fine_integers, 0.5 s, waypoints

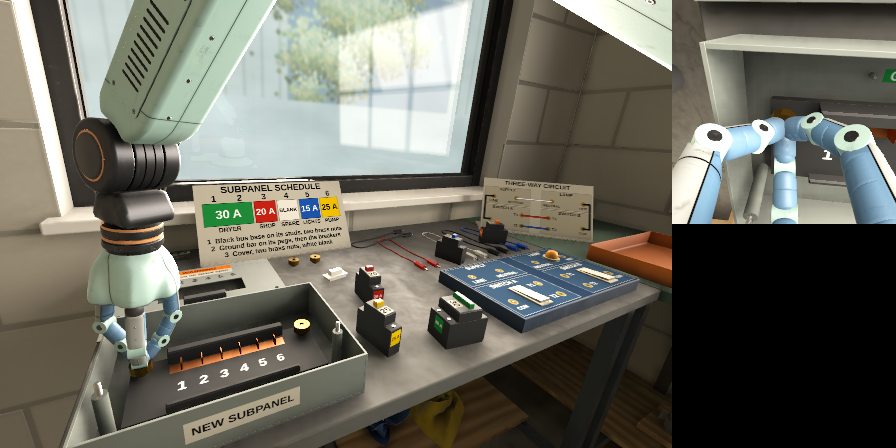R 427 359 41, 1 8 -100, -45 -89 -7, 0, tips 0 -6 143, 6 4 143, -5 3 143. Base. Camera 32 279 330, 86 -41 -30, -42 -91 5
42694,35856,4063,-29771,7123,213,0,0,-604,14336,592,361,14301,-469,349,14308,0,0,0

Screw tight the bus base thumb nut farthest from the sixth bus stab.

42610,35979,3366,-29583,7936,329,0,0,191,13940,-506,-330,13603,633,-341,13612,-7,-2,1
